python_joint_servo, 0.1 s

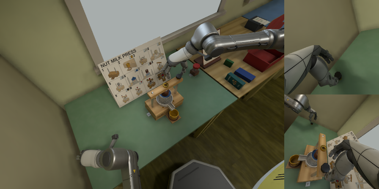R joints 58 44 -61 110 67 -57 7, 619 -36 236, 0 0 -100, 40 92 0, 56, tips 12 9 134, 26 81 136, 6 81 135, -11 44 71. L joints -7 30 -11 107 -22 -77 87, 493 510 68, 24 15 -96, -42 -87 -24, 59, tips 12 -13 134, 26 -88 136, 7 -89 136, -11 -43 71. Torso joints 887. Base. Camera 238 307 789, 53 -20 -83, -46 -89 -7
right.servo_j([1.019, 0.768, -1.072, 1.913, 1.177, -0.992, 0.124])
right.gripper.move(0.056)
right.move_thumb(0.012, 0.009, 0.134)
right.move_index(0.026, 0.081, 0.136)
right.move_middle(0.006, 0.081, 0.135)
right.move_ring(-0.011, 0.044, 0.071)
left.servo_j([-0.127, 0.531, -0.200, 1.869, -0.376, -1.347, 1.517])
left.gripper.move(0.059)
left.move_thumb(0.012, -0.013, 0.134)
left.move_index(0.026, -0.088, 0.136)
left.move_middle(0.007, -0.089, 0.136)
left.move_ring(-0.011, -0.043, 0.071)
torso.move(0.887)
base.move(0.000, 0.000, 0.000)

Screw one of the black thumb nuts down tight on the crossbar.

right.servo_j([1.018, 0.771, -1.072, 1.918, 1.177, -0.993, 0.127])
right.gripper.move(0.037)
right.move_thumb(0.014, 0.020, 0.134)
right.move_index(0.026, 0.081, 0.135)
left.move_thumb(0.012, -0.014, 0.134)
left.move_index(0.026, -0.089, 0.136)
